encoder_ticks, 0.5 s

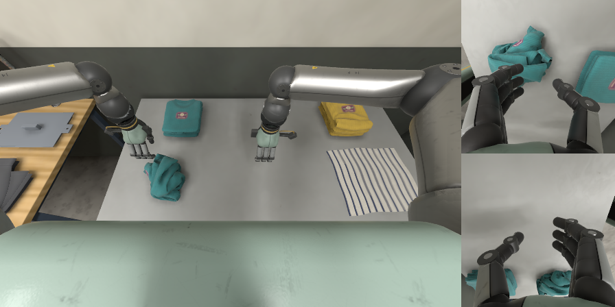R joints 86 32 -98 109 -81 -7 -13, 466 -126 968, 0 0 -100, -100 2 0, 49, tips 0 -34 145, 23 33 147, 0 33 147, -23 32 147. L joints 98 59 -113 110 -73 -1 -41, 473 330 977, 0 0 -100, 100 -2 0, 49, tips 0 34 145, 23 -32 146, 0 -32 147, -23 -32 147. Torso joints 839. Base. Head 0 60. Camera 122 3 1548, 49 0 -87, 0 -100 0
3025,2412,929,3283,1127,1970,1905,49,0,-34,145,23,33,147,0,33,147,-23,32,147,3166,2714,759,3295,1215,2035,1582,49,0,34,145,23,-32,146,0,-32,147,-23,-32,147,839,0,0,2048,2049,2732

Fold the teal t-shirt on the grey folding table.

3024,2415,929,3284,1128,1970,1904,49,0,-34,145,23,33,147,0,33,147,-23,33,147,3167,2712,759,3296,1214,2034,1585,49,0,34,145,23,-33,146,0,-32,147,-23,-32,147,839,-14,109,2047,2049,2731
